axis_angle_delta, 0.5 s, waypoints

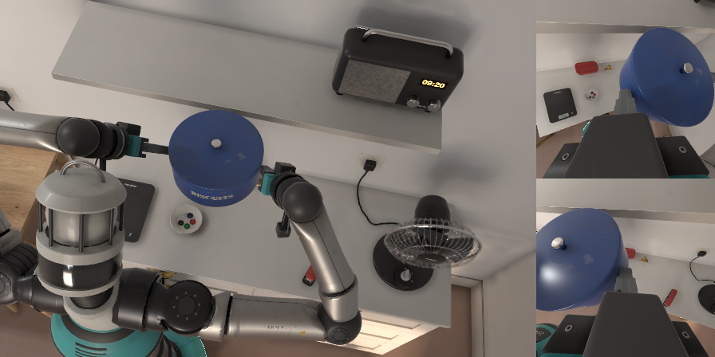R 327 -270 645, 60 34 -72, 22 -94 -26, 0. L 326 -52 649, 45 -47 -76, -23 -88 41, 0. Camera -179 -292 1566, 47 1 -88, 18 -98 8

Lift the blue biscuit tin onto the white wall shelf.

right position: -0.1 0.5 2.5; rotation: 0.58 -0.25 0.78 1.1; gripper: 0.0
left position: -0.2 -0.4 2.6; rotation: -0.85 -0.34 -0.40 1.1
